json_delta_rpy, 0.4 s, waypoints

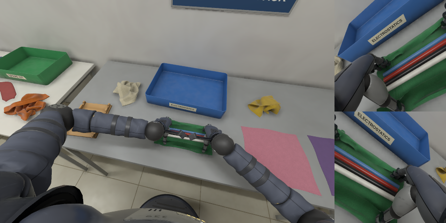R 459 -119 14, 2 6 -100, 100 -4 2, 96, tips 15 -11 123, 21 102 125, 4 106 125, -12 103 122, -28 101 104. L 467 74 14, 2 -6 -100, -100 4 -2, 96, tips 15 11 123, 21 -103 125, 4 -105 125, -13 -103 122, -27 -99 105. Base. Head 10 52. Camera 122 13 642, 61 11 -79, 17 -98 0

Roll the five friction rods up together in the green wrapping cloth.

{"right": {"position": {"x": -4.2, "y": -0.2, "z": -3.7}, "rotation": {"roll": 0.0, "pitch": 0.4, "yaw": 0.0}, "grip": 0.99, "thumb": {"thumb_x": 0.0, "thumb_y": -0.5, "thumb_z": -0.6}, "index": {"index_x": 0.0, "index_y": 3.0, "index_z": -1.0}, "middle": {"middle_x": -1.0, "middle_y": 5.0, "middle_z": -1.0}, "ring": {"ring_x": 0.0, "ring_y": 3.0, "ring_z": 0.0}, "little": {"little_x": 0.0, "little_y": 3.0, "little_z": -2.0}}, "left": {"position": {"x": -3.9, "y": 1.3, "z": -3.7}, "rotation": {"roll": 0.1, "pitch": 0.2, "yaw": 0.0}, "thumb": {"thumb_x": -0.1, "thumb_y": 2.7, "thumb_z": -1.6}, "index": {"index_x": 0.0, "index_y": -2.6, "index_z": -0.4}, "middle": {"middle_x": -1.0, "middle_y": -7.0, "middle_z": -1.0}, "ring": {"ring_x": 0.0, "ring_y": -3.6, "ring_z": 0.0}, "little": {"little_x": -1.0, "little_y": -5.0, "little_z": -3.0}}, "base": {"forward": 0.2, "left": 0.0, "turn_left": 0.0}, "head": {"pan": 0.1, "tilt": 0.0}}
